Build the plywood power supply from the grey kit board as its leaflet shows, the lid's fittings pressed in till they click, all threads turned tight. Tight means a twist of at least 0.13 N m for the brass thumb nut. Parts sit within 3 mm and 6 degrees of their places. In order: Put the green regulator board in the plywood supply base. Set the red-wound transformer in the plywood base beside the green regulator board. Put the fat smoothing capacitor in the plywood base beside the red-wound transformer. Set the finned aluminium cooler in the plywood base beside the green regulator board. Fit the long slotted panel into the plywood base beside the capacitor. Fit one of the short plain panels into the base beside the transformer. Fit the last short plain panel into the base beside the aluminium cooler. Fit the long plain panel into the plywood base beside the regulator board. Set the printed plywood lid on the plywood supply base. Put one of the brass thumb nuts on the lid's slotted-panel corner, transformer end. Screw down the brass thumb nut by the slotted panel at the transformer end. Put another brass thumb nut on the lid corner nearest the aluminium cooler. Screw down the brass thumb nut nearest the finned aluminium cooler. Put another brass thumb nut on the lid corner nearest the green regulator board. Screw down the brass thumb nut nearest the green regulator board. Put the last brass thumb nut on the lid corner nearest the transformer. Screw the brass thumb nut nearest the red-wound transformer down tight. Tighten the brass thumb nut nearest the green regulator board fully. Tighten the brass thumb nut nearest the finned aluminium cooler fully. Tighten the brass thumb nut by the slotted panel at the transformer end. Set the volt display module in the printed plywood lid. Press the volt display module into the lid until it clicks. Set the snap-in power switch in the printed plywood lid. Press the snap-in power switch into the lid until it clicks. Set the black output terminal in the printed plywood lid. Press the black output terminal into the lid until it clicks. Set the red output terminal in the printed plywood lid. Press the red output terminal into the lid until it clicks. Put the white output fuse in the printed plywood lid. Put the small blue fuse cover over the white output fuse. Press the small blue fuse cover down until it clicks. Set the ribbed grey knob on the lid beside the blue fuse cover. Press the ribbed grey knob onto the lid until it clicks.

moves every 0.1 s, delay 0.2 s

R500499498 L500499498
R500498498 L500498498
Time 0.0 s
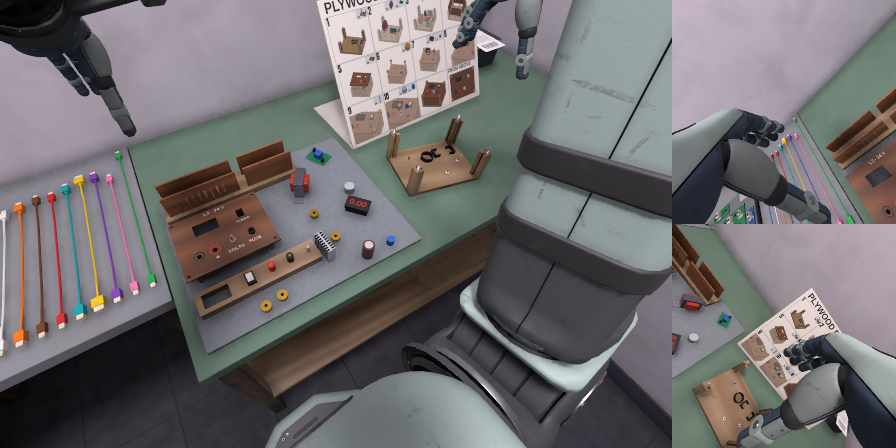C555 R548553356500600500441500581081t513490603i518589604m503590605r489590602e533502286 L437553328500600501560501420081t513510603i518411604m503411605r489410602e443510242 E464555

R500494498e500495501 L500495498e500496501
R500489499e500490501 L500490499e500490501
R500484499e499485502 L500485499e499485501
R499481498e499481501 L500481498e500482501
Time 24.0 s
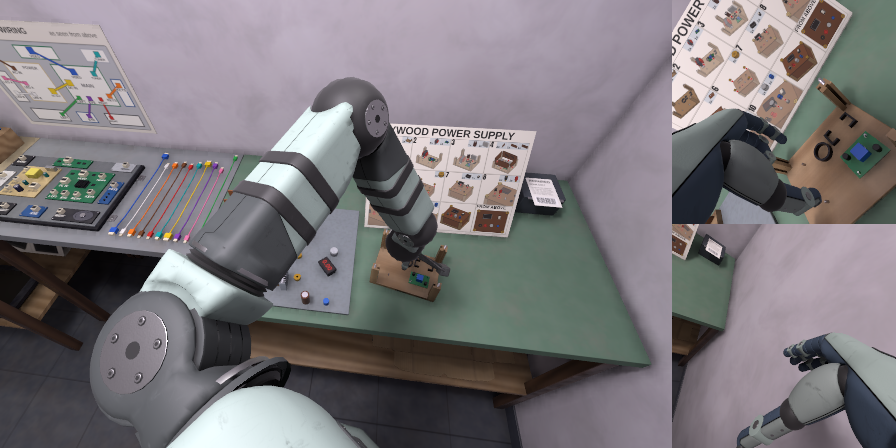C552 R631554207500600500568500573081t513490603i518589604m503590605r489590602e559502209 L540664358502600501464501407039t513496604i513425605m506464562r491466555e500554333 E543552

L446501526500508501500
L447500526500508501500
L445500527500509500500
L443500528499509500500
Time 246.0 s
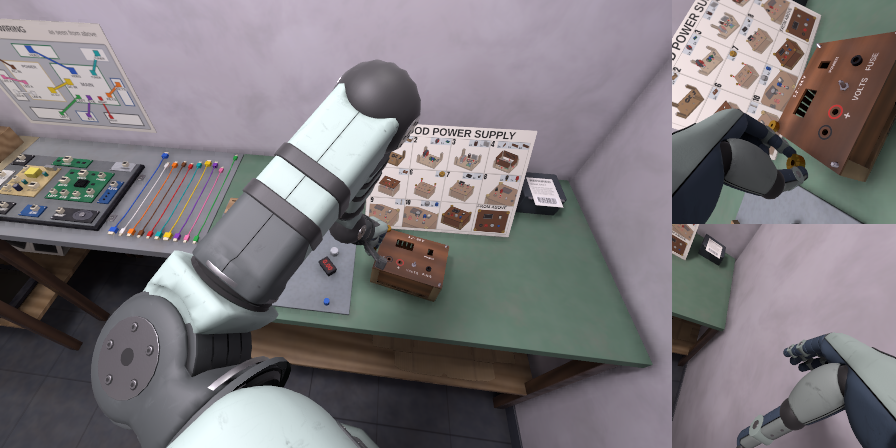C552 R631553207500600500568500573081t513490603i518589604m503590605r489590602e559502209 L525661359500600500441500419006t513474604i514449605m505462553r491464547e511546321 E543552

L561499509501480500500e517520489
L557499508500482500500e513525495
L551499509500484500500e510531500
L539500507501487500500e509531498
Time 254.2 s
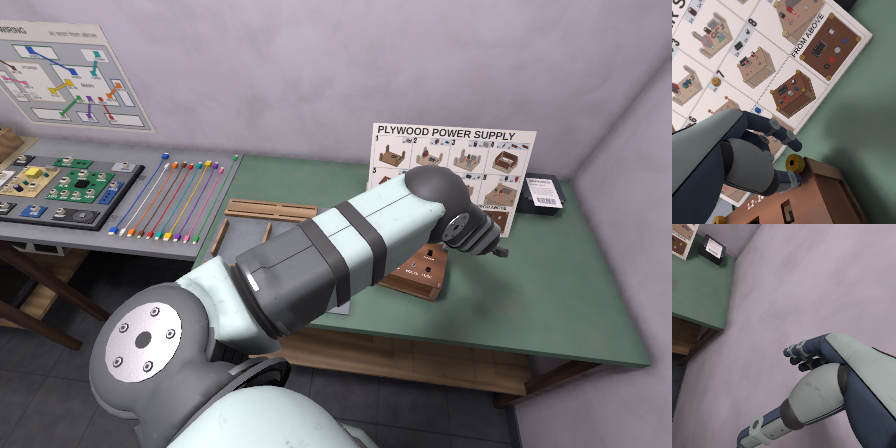C552 R630554207500600500568500573081t513490603i518589604m503590605r489590602e559502209 L570667367500600501484501401008t505475605i522447605m505462559r491465551e525569311 E543552

Lt504491498i498509498
Lt501486497i501514497
Lt498488497i502514496
Lt498489497
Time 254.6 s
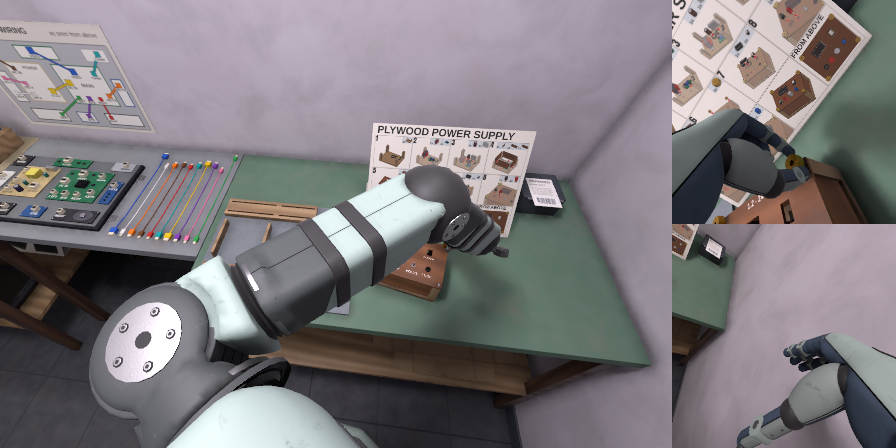C552 R630554207500600500568500573081t513490603i518589604m503590605r489590602e559502209 L570667367500600501484501401006t514474604i513448605m505462559r491465551e525569312 E543552

Lt498489497i503512496
Lt498488497
Lt498487497i503512496
Lt498487497i502513496
Lt499486497i502513496
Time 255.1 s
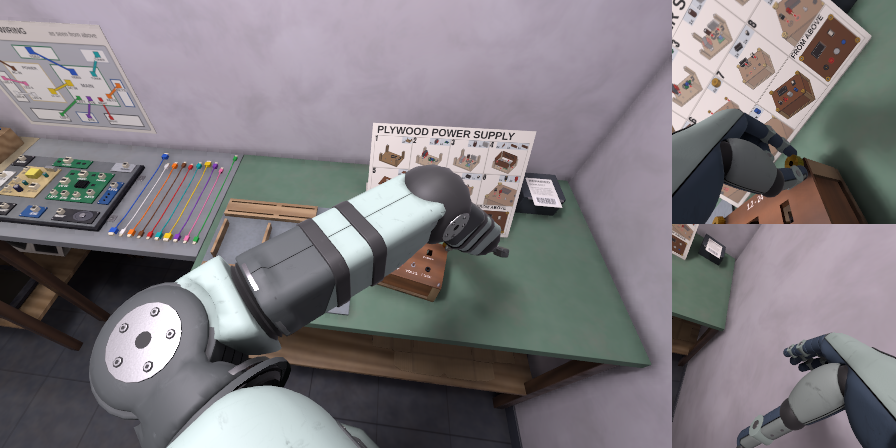C552 R630554207500600500568500573081t513490603i518589604m503590605r489590602e559502209 L570667367500600501484501401004t512473605i515450605m505462559r491465551e525569312 E543552

Li501513496
Lt501486497
Lt495497499i502500500
Lt494500500i504498501
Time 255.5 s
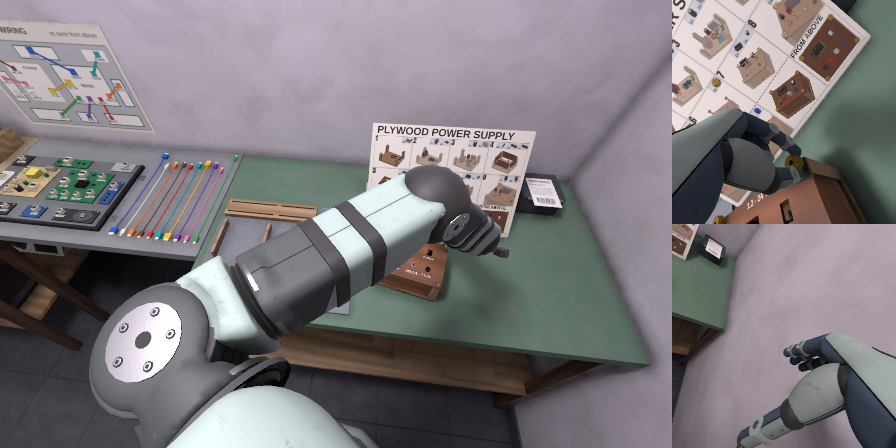C552 R630554207500600500568500573081t513490603i518589604m503590605r489590602e559502209 L570667367500600501484501401002t508472605i520453605m505462559r491465551e525569312 E543552

Lt494501500i505496501
Lt497502500i502496500
Lt504504500i496494500
Lt510506500i491494500
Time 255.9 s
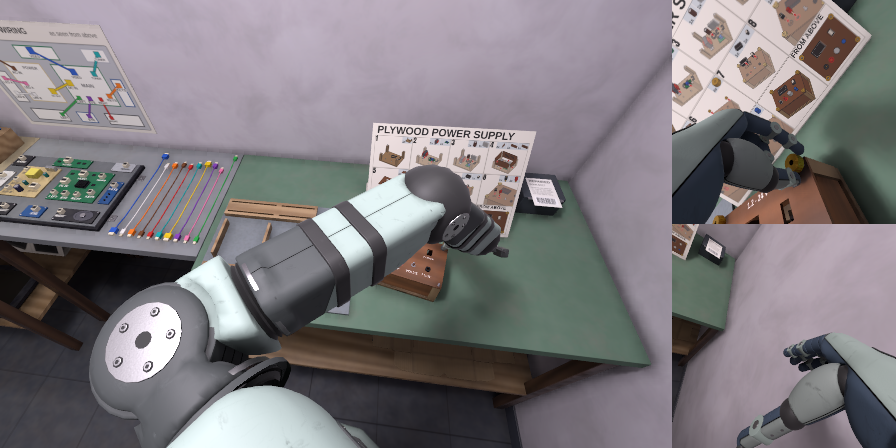C552 R630554207500600500568500573081t513490603i518589604m503590605r489590602e559502209 L570667367500600501484501401002t502472605i525452606m505462559r491465551e525569312 E543552

Lt513505500i489495500
Lt509501499i491500499
Lt505494498i496506498
Lt502488497i500512497
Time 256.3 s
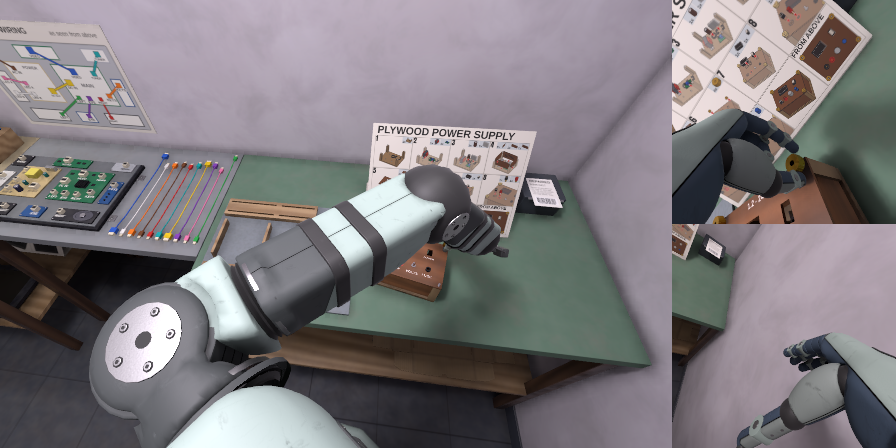C552 R630554207500600500568500573081t513490603i518589604m503590605r489590602e559502209 L570667367500600501484501401011t510477605i517446606m505462559r491465551e525569312 E543552

Lt501486497i502514497
Lt498489498
Lt497489497
Lt497488497i503512496
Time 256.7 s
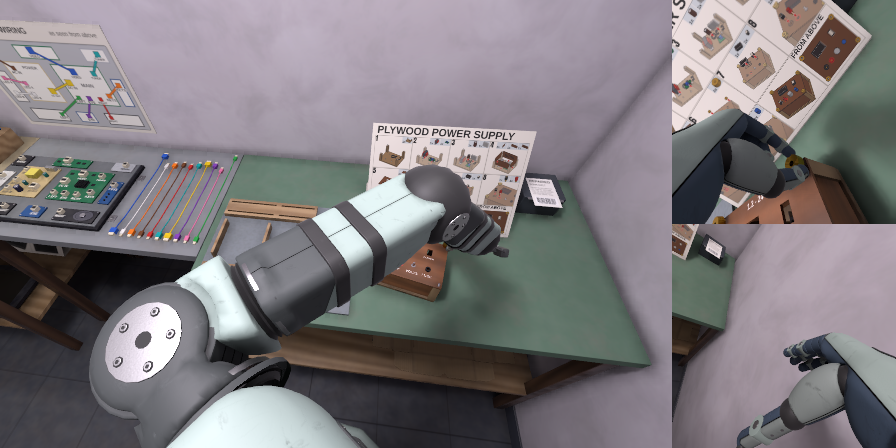C552 R630554207500600500568500573081t513490603i518589604m503590605r489590602e559502209 L570667367500600501484501401005t514473604i513449605m505462559r491465551e525569311 E543552

hold
Lt498487497i504513496
Lt498486497
Li501513496
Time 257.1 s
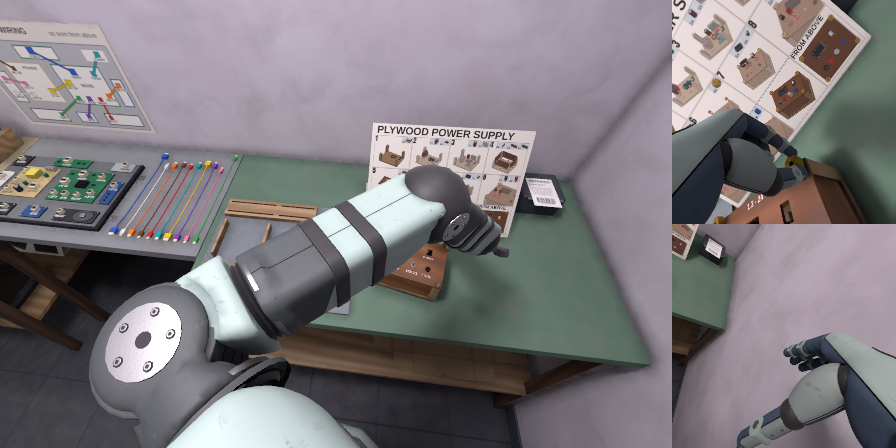C552 R630554207500600500568500573081t513490603i518589604m503590605r489590602e559502209 L570667367500600501484501401004t512473605i515450606m505462559r491465551e525569312 E543552

Lt500486497i499512496
Lt502486497
Lt496499500i504500500
Lt494501500i506497500
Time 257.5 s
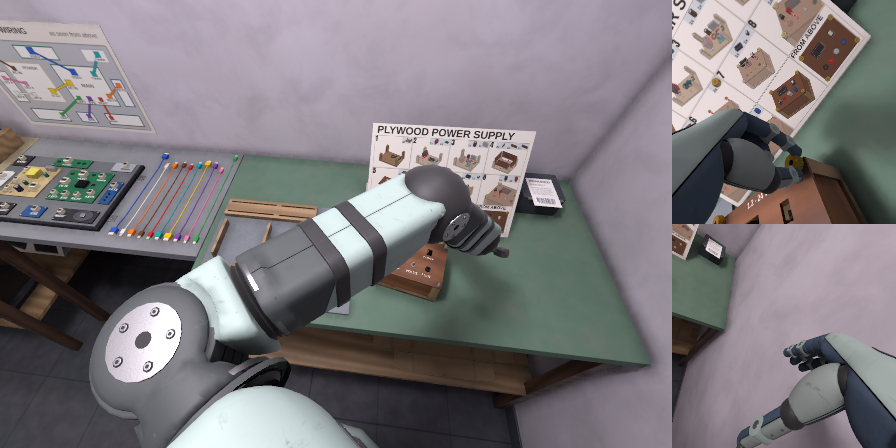C552 R630554207500600500568500573081t513490603i518589604m503590605r489590602e559502209 L570667367500600501484501401001t507471605i520453606m505462559r491465551e525569312 E543552

Lt495502499i504496500
Lt500504499i499494500
Lt508506499i493493500
Lt512506500i489494500
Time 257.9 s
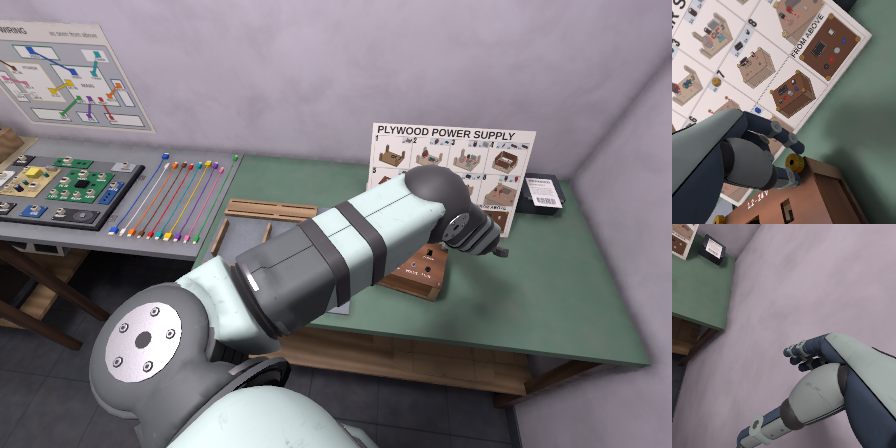C552 R630554207500600500568500573081t513490603i518589604m503590605r489590602e559502209 L570667367500600501484501401003t501472605i525452605m505462559r491465551e525569312 E543552

Lt511503500i490498500
Lt506497499i494504499
Lt503490498i499510498
Lt501486497i501514497
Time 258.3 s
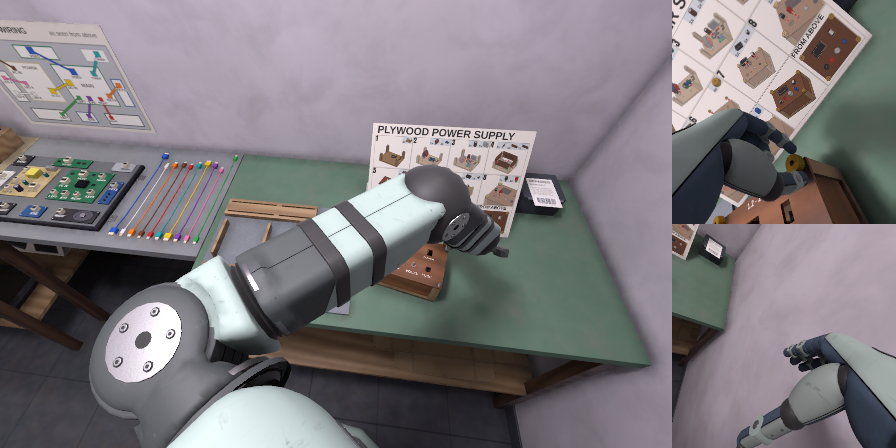C552 R630554207500600500568500573081t513490603i518589604m503590605r489590602e559502209 L570667367500600501484501401012t512478605i515445606m505462559r491465551e525569312 E543552

Lt498488498i502513497
hold
Lt498489497i503512496
Lt498488497
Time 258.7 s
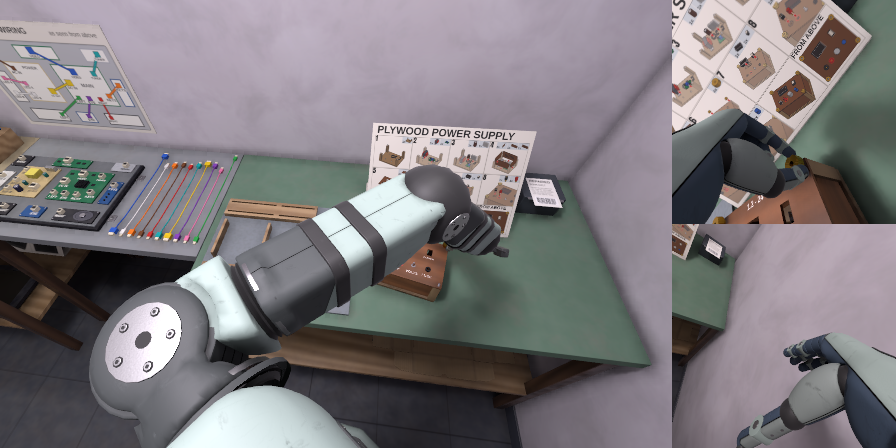C552 R630554207500600500568500573081t513490603i518589604m503590605r489590602e559502209 L570667367500600501484501401005t514473604i513449606m505462559r491465551e525569311 E543552

Lt498487497i503513496
Lt498487497i503513496
Lt498486497
Li501513496
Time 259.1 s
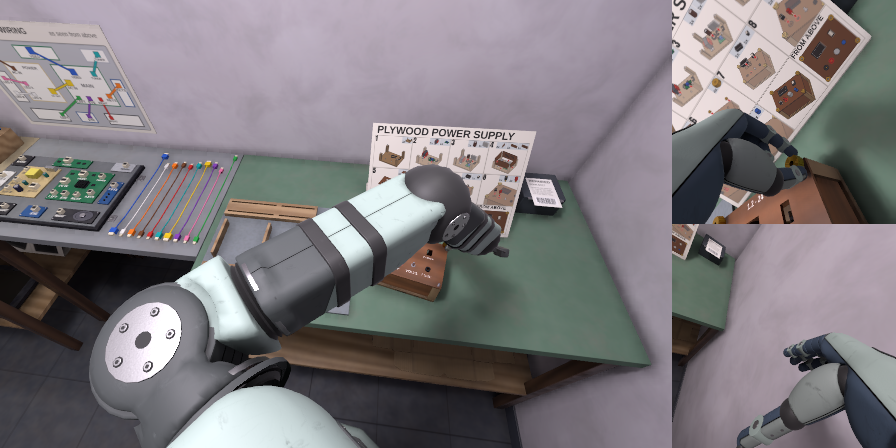C552 R630554207500600500568500573081t513490603i518589604m503590605r489590602e559502209 L570667367500600501484501401004t512473605i516450606m505462559r491465551e525569312 E543552

Lt501486497
Lt496498500i503500500
Lt495500500i504497500
Lt495501499i505495500
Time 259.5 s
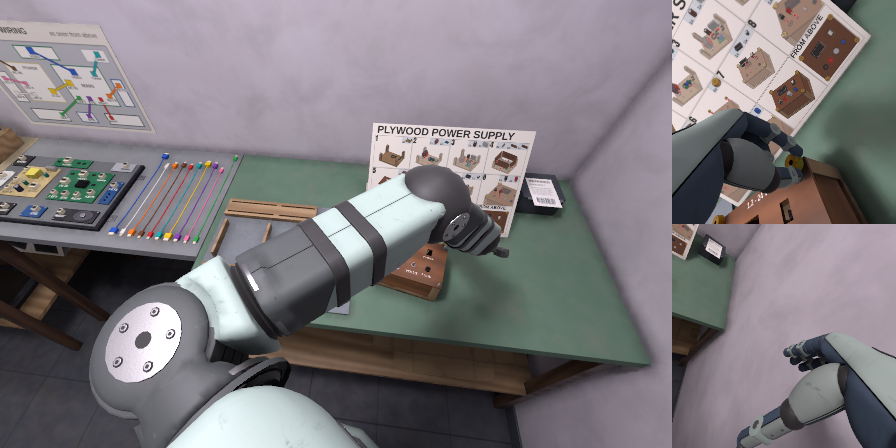C552 R630554207500600500568500573081t513490603i518589604m503590605r489590602e559503209 L570667367500600501484501401000t506471605i521455605m505462559r491465551e525569312 E543552

Lt499503499i501495500
Lt505506499i495493500
Lt510506500i489494500
Lt512505500i489496500
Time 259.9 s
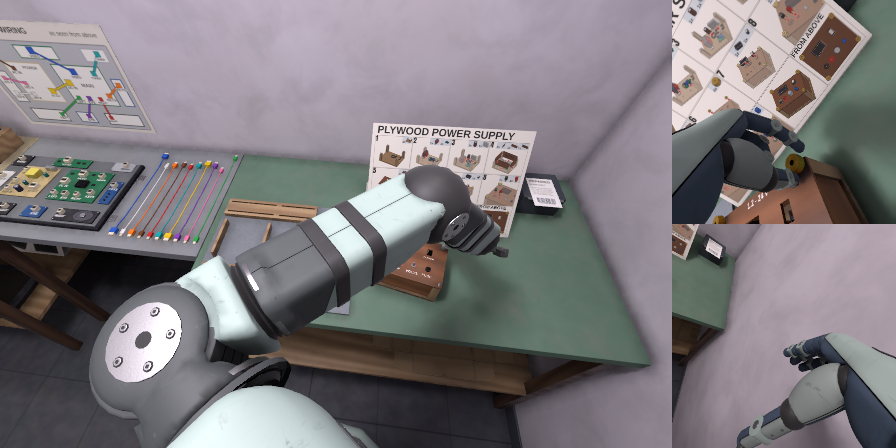C552 R630554207500600500568500573081t513490603i518589604m503590605r489590602e559502209 L570667367500600501484501401003t501472605i526451605m505462559r491465551e525569312 E543552

Lt508500500i492501500
Lt504492499i497508499
Lt502486497i501513497
Lt498487497i502514496
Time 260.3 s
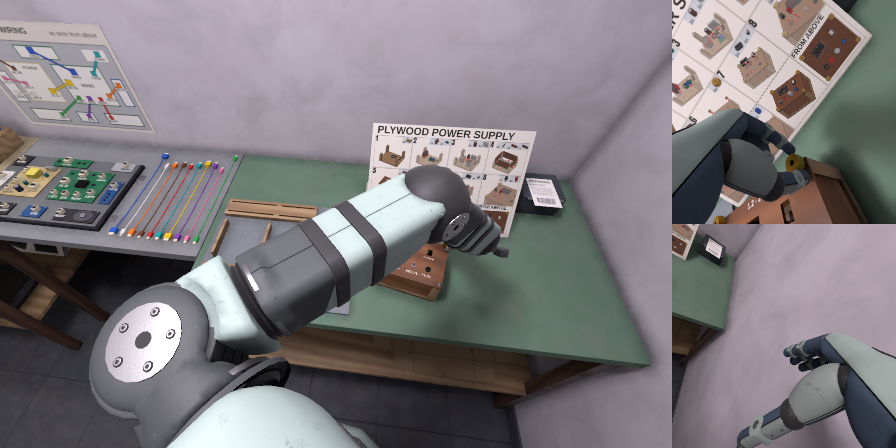C552 R630554207500600500568500573081t513490603i518589604m503590605r489590602e559502209 L570667367500600501484501401011t513478605i514445605m505462559r491465551e525569312 E543552

hold
Li502512496
Lt498488497i503512496
Li504513496
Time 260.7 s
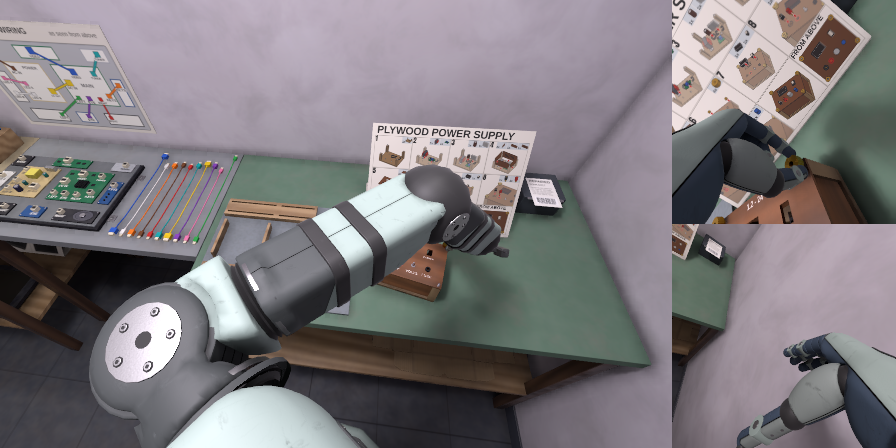C552 R630554207500600500568500573081t513490603i518589604m503590605r489590602e559502209 L570667367500600501484501401005t513473604i513449605m505462559r491465551e525569312 E543552

Lt498487497
Lt498486497i502513496
hold
Lt500486497i500512496
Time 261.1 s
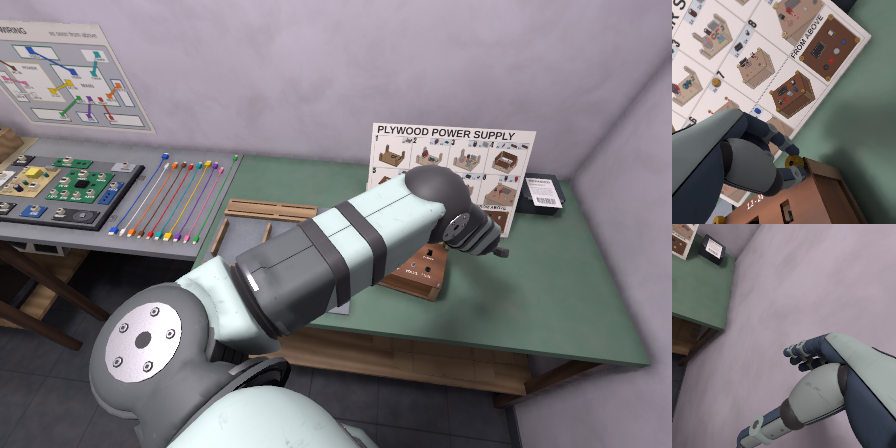C552 R630554207500600500568500573081t513490603i518589604m503590605r489590602e559502209 L570667367500600501484501401003t510472605i518451605m505462559r491465551e525569312 E543552

Lt496497500i503501500
L498500501t494499499i504499500
Lt494501499i505496500
Lt497502499i503496500
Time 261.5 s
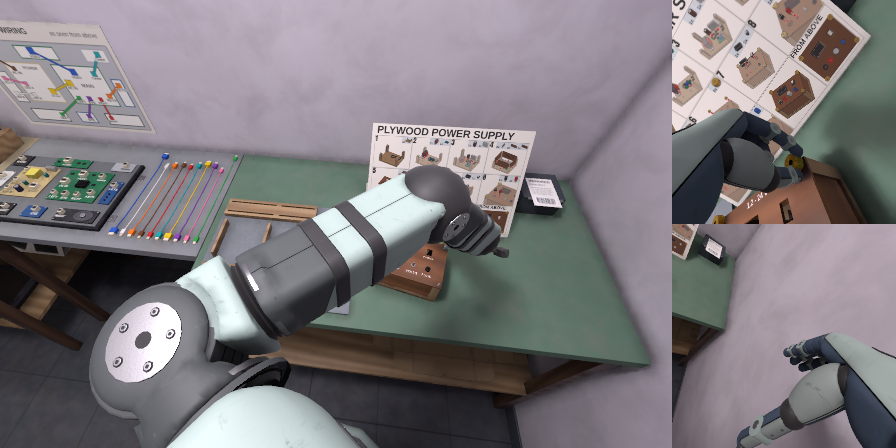C552 R630554207500600500568500573081t513490603i518589604m503590605r489590602e559502209 L570667367500600501484501401001t506472605i522454605m505462559r491465551e525569312 E543552

Lt502504500i498494500
Lt509506500i492494500
Lt512505500i488495500
Lt510502500i490499500
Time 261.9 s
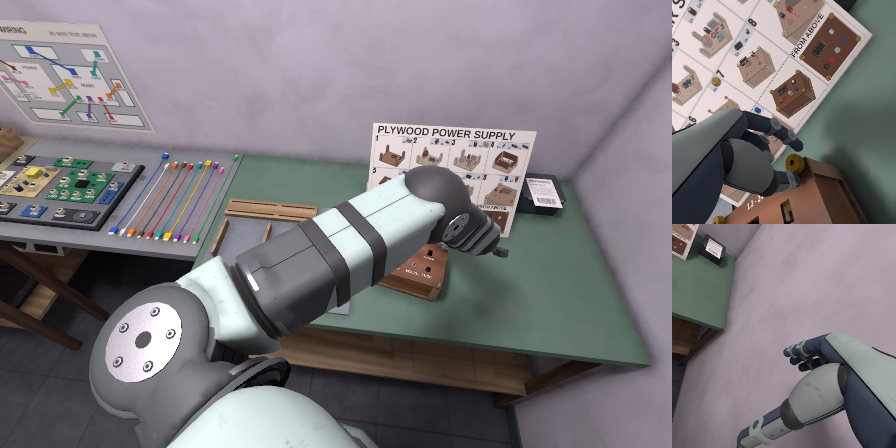C552 R630554207500600500568500573081t513490603i518589604m503590605r489590602e559502209 L570667367500600501484501401006t503474604i524448605m505462559r491465551e525570311 E543552

Lt505495499i495505499
Lt502489498i500512498
Lt501486497i502514497
Lt498489498i502513497
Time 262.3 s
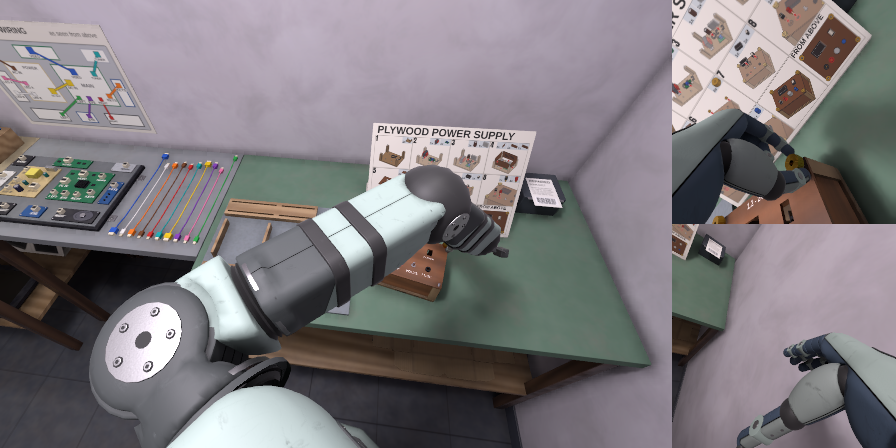C552 R630554207500600500568500573081t513490603i518589604m503590605r489590602e559502209 L570667367500600501484501401008t514475604i513447605m505462559r491465551e525570312 E543552

Lt498489497
Lt497489497i502512496
Lt498488497i503512496
Lt498487497i504513496
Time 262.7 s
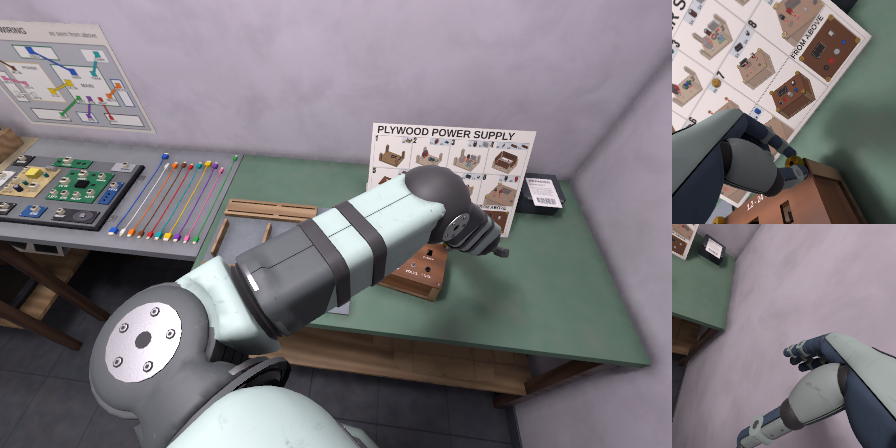C552 R630554207500600500568500573081t513490603i518589604m503590605r489590602e559502209 L570667367500600501484501401005t513473605i513449606m505462559r491465551e525569312 E543552

Lt498486497
Li502513496
Lt500486497
Li499512496
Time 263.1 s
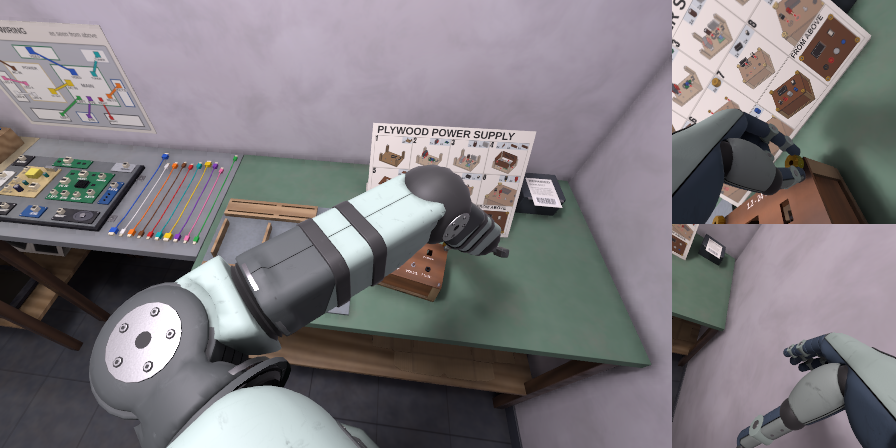C552 R630554207500600500568500573081t513490603i518589604m503590605r489590602e559502209 L570667367500600501484501401003t509472605i519452606m505462559r491465551e525569312 E543552

Lt496498500i503499500
Lt495501500i505496500
Lt495502500
Lt500504499i500494500
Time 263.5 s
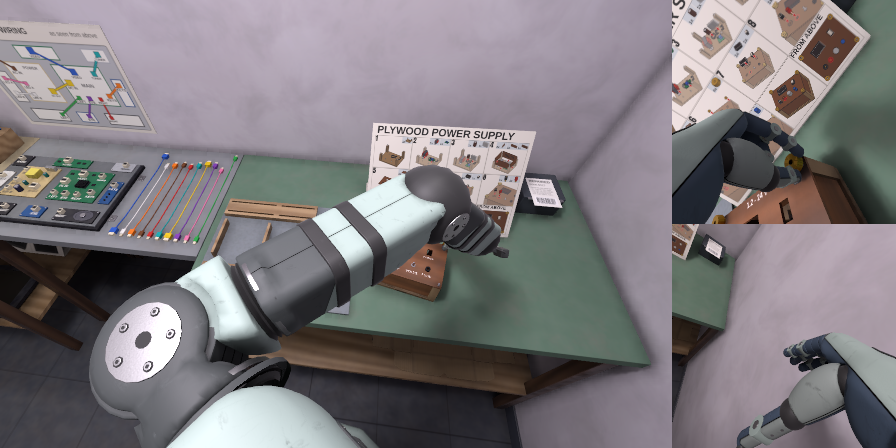C552 R630554207500600500568500573081t513490603i518589604m503590605r489590602e559502209 L570667367500600501484501401000t504471605i523454605m505462559r491465551e525569312 E543552

Lt506506499i494494500
Lt511506499i489494500
Lt511504500i489496500
Lt507498500i493502500
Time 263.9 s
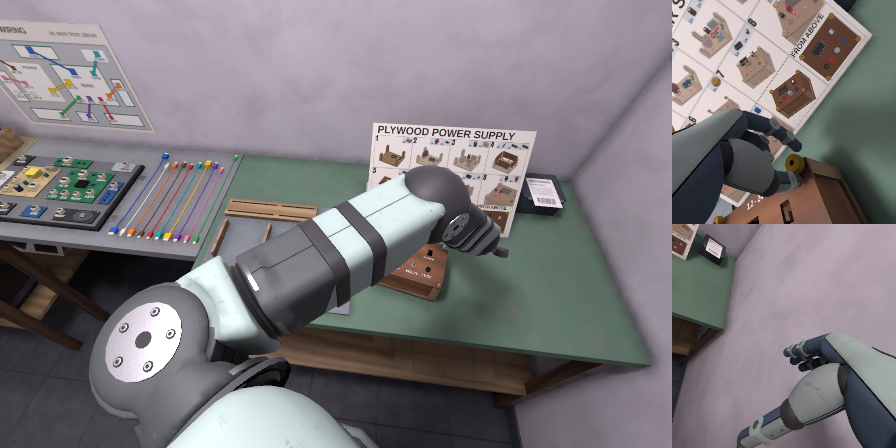C552 R630554207500600500568500573081t513490603i518589604m503590605r489590602e559502209 L570667367500600501484501401008t505475605i522447605m505462559r491465551e525570311 E543552

Lt504491499i498509499
Lt502486497i501514497
Lt498488497i502514496
hold
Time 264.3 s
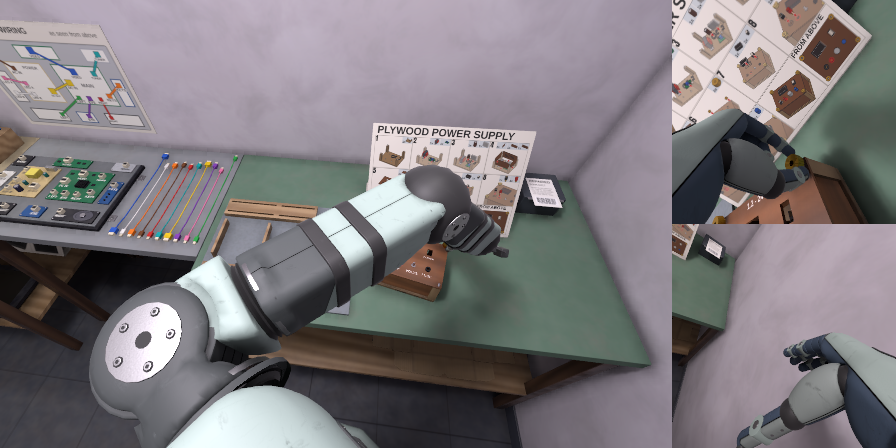C552 R630554207500600500568500573081t513490603i518589604m503590605r489590602e559502209 L570667367500600501484501401006t514474604i513448606m505462559r491465551e525570312 E543552

Lt498489497
Lt498488497i503512496
hold
Lt498487497i504513496
Lt498486497
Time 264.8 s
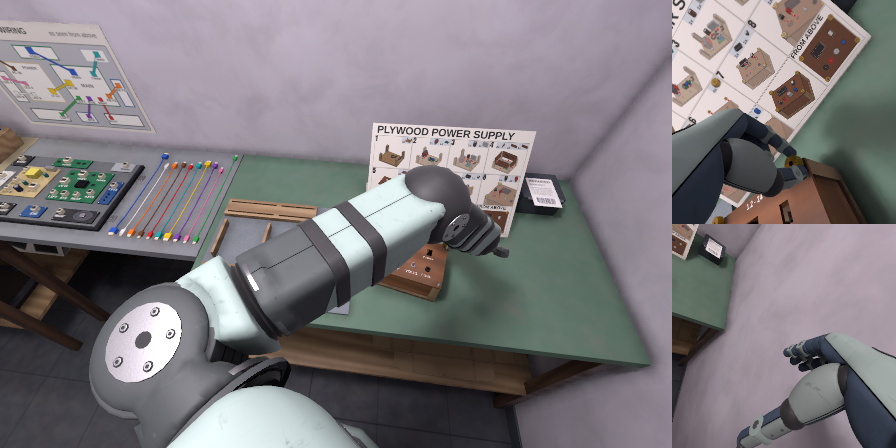C552 R630554207500600500568500573081t513490603i518589604m503590605r489590602e559502209 L570667367500600501484501401004t512473604i515449606m505462559r491465551e525569312 E543552

Li501513496
Lt500486497i499512496
Lt496498500i503501500
Lt495500500i505498500
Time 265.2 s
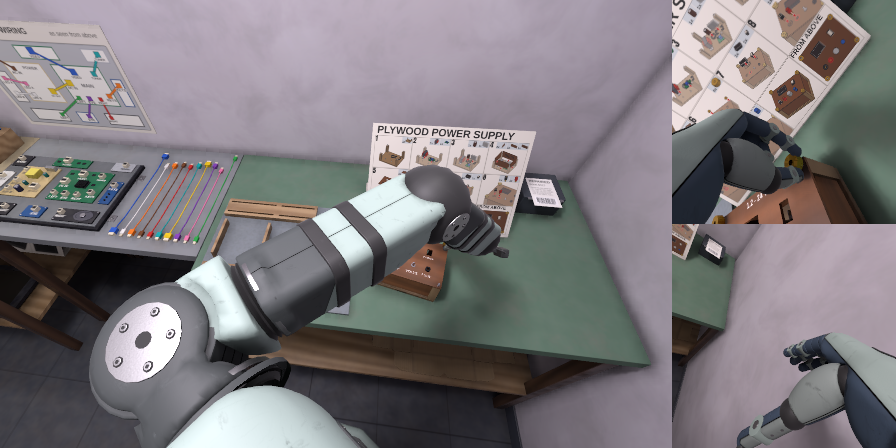C552 R630554207500600500568500573081t513490603i518589604m503590605r489590602e559502209 L570667367500600501484501401001t507471605i520453605m505462559r491465551e525569312 E543552

Lt494501499i505496500
Lt497502499i502495500
Lt503505499i496494500
Lt510506500i491494500
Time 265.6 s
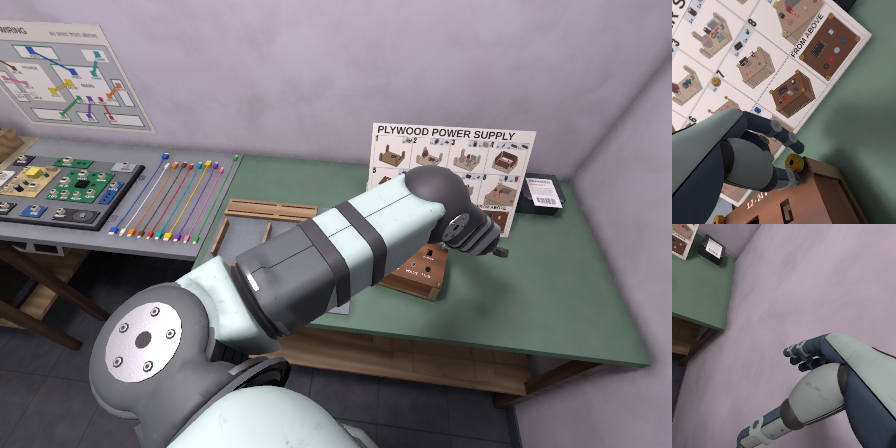C552 R630554207500600500568500573081t513490603i518589604m503590605r489590602e559502209 L570667367500600501484501401003t501472605i525451605m505462559r491465551e525570312 E543552

Lt512505500i488495500
Lt510501500i492500500
Lt505494499i496506499
Lt502488498i500513498
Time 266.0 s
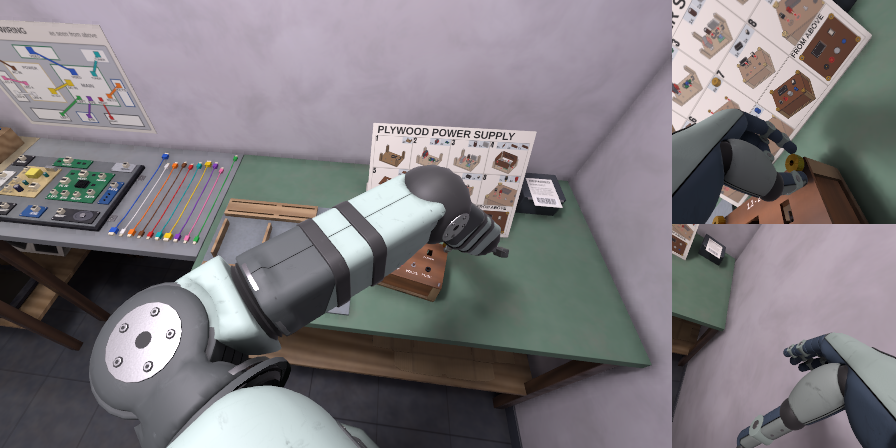C552 R630554207500600500568500573081t513490603i518589604m503590605r489590602e559502209 L570667367500600501484501401011t511477604i515445605m505462559r491465551e525570312 E543552

Lt501486497i502514497
Lt498489498i502513497
Lt497489497
Lt497489497i502512496
